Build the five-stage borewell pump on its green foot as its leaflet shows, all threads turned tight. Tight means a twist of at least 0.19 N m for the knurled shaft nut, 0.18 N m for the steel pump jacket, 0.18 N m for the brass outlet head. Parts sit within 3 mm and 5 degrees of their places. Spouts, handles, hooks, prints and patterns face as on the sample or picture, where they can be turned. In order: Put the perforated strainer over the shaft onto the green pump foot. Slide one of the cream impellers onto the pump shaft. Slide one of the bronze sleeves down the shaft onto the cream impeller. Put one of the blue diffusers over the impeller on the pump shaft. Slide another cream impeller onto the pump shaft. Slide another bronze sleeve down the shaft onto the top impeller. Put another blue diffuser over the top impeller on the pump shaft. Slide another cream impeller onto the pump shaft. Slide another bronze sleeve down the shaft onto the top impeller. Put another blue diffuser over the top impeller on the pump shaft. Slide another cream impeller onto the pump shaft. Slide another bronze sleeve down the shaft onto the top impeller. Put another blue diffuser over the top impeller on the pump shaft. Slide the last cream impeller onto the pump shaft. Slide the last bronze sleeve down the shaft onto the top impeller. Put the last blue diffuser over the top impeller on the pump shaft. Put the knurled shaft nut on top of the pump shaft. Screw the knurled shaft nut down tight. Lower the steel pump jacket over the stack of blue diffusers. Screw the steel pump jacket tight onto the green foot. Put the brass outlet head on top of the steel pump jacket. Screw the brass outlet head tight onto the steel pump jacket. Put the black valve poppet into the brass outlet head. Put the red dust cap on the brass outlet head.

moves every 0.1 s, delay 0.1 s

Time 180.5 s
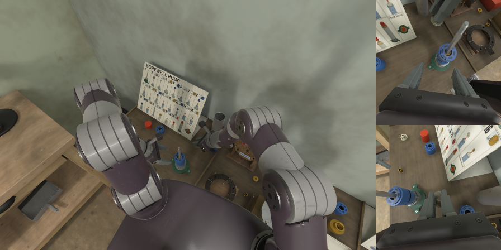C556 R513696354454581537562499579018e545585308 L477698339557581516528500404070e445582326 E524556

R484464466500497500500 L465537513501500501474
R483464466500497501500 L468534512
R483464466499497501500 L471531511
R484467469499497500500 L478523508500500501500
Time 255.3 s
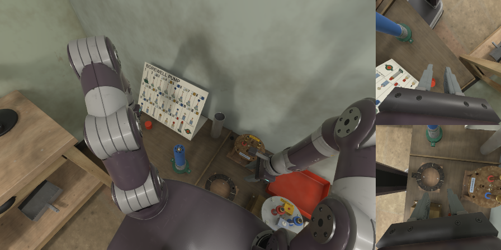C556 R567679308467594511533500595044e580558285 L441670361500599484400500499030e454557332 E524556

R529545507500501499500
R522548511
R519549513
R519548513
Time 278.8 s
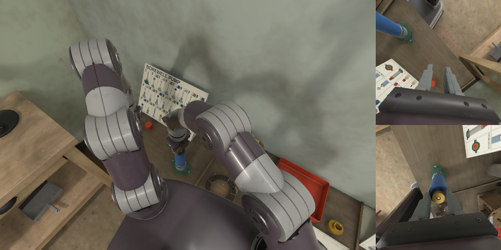C556 R493680336500600500568500573039e521572297 L441672360500599484400500499030e454559332 E524556

R501499498500475500500
R501499499500462500500
R501499499500453500500
R501499499500450500500
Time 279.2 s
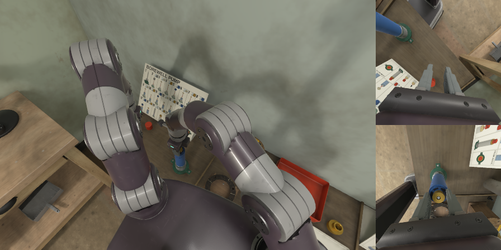C556 R494680336500600500538500592039e521572297 L441672360500599484400500499030e454559332 E524556

R500499498500449500500
R500499498500450500500
R501499499500449500500
R501499499500449500500
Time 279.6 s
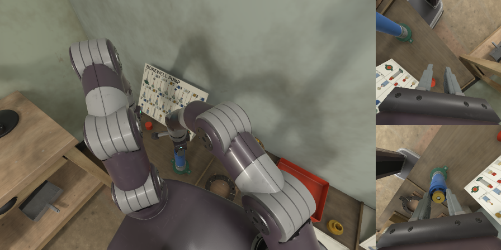C556 R493680336500600500464500593039e521572296 L441672360500599484400500499030e454559332 E524556

R501499499500448500500
R500499499500449500500
R500499499500449500500
R501499498500450500500
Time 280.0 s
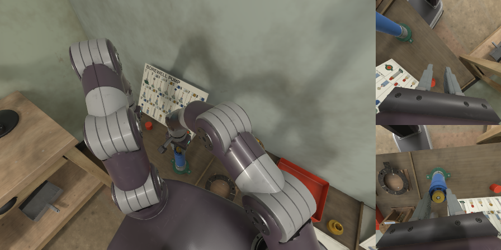C556 R494680336500600500409500542039e521572296 L441672360500599484400500499030e454559332 E524556

R501499498500450500500
R500499499500449500500
R500499499500449500500
R501499498500449500500
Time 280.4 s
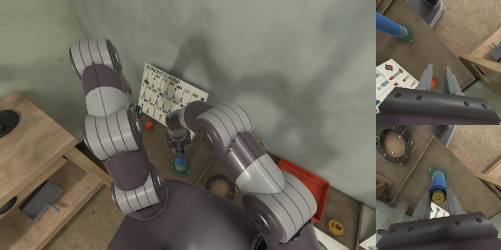C556 R493680336500600500405500468039e521572296 L441672360500599484400500499030e454559332 E524556

R501499498500449500500
R501499499500449500500
R500499499501449500500
R500500499501449500500
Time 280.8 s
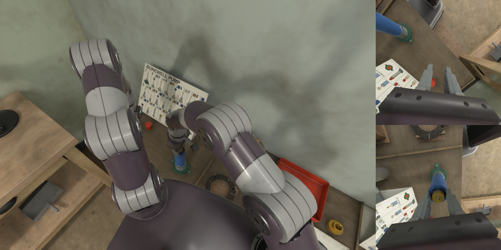C556 R494679336500600499455499411039e521572297 L441672360500599484400500499030e454559332 E524556

R501500498500449500500
R501499498500449500500
R501499499500449500500
R500499499501449500500
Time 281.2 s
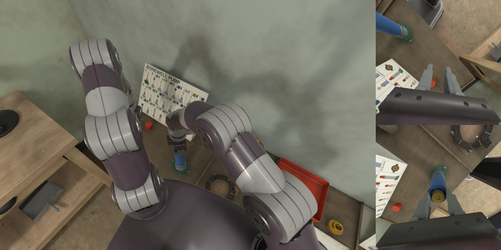C556 R494680336500600500529500404039e521572296 L441672360500599484400500499030e454559332 E524556

R500499499501449500500
R501499499500449500500
R501499499500450499500
R500499499501450500500
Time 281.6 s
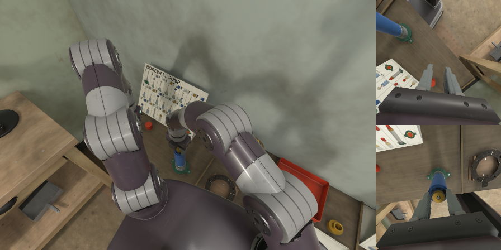C556 R494680336500600500588500452039e521572296 L441672360500599484400500499030e454559332 E524556

R500499498500451500500
R501499498500457500500
R501499499500467500500
R501499499500481500500
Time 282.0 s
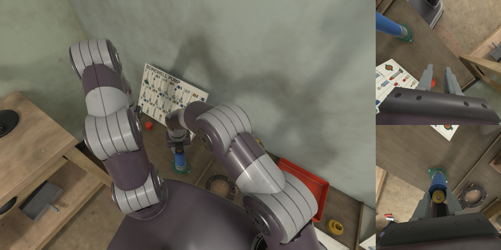C556 R494680336500600500598500520039e521572296 L441672360500599484400500499030e454559332 E524556

hold
hold
R500499499500501500480
hold
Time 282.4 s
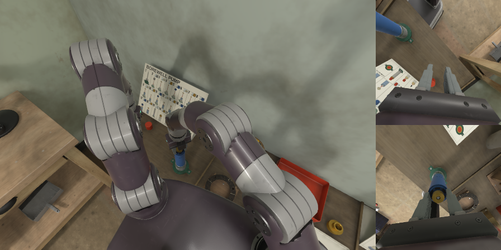C556 R494680336500600500593500536039e521572296 L441672360500599484400500499030e454559332 E524556

hold
hold
R500499499501502500500
R500499499501513500500
R500499499501526500500
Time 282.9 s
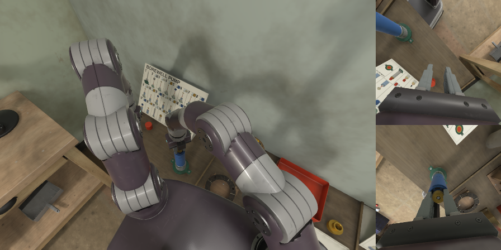C556 R493680336500600499594500535027e521572296 L441672360500599484400500499030e454559332 E524556

R500499499501538500500
R500499499501546500500
R500499499501550500500
R500499499501551500500
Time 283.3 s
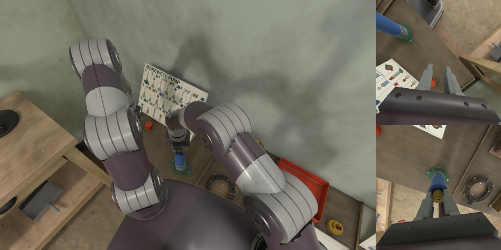C556 R493680336500600499599500483027e521572296 L441672360500599484400500499030e454559332 E524556

R500499499501551500500
R500499499501551500500
R500499499501551500500
R500499499501551500500
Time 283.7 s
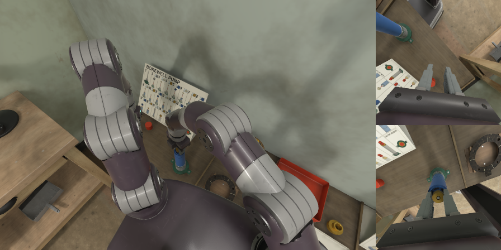C556 R493680336500600499560499420027e521572296 L441672360500599484400500499030e454559332 E524556

R500499499501552500500
R500499499501551500500
R500499499501551500500
R500499499501552500500
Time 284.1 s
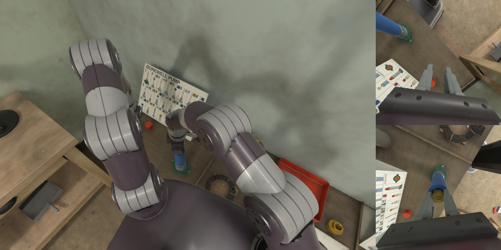C556 R493680336500600499487499401027e521572296 L441672360500599484400500499030e454559332 E524556

R500499499500551500500
R500499499500550500500
R500499499500551500500
R500499499500551500500
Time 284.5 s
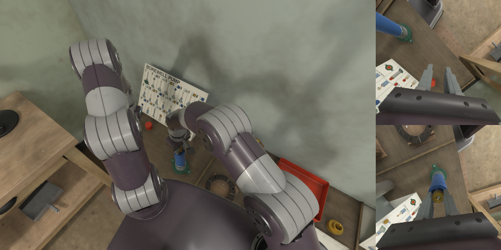C556 R493680336500600500422500438027e521572296 L441672360500599484400500499030e454559332 E524556

R500499499500551500500
R500499498500551500500
R500499498500551500500
R500499498500551500500
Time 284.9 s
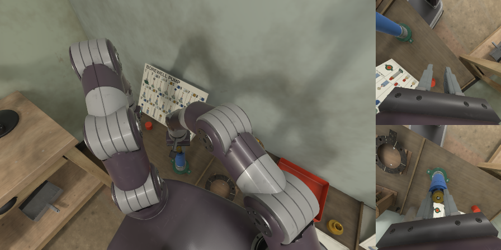C556 R493680336500600500400500510027e521572296 L441672360500599484400500499030e454559332 E524556

R500499498500551500500
R500499499500551500500
R500499499500550500500
R500499499500551500500
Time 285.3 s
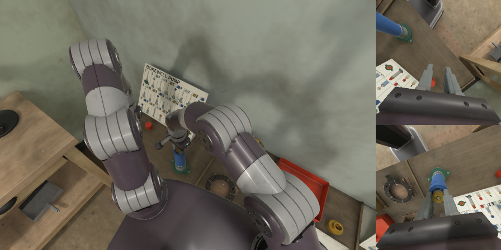C556 R493680336500600500435500576027e521572296 L441672360500599484400500499030e454559332 E524556

R500499499500551500500
R500499499500551500500
R500499499500552500500
R500499499500550500500
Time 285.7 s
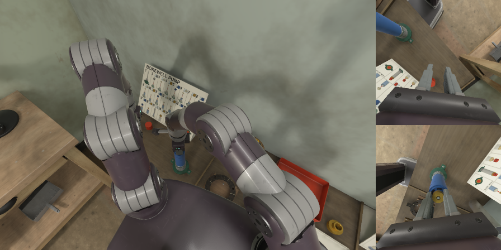C556 R493680336500600500505500600027e521573296 L441672360500599484400500499030e454559332 E524556

R500499499500543500500
R500499499500532500500
R500499499500518500500
hold
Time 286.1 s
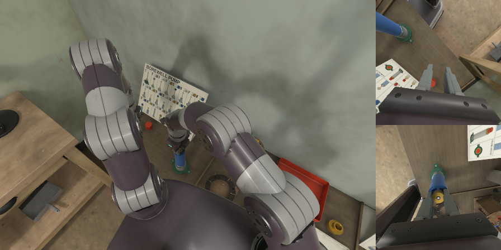C556 R493680336500600500564500577027e521573296 L441672360500599484400500499030e454559332 E524556

R500499499500501500500
hold
hold
R500499499500500500512
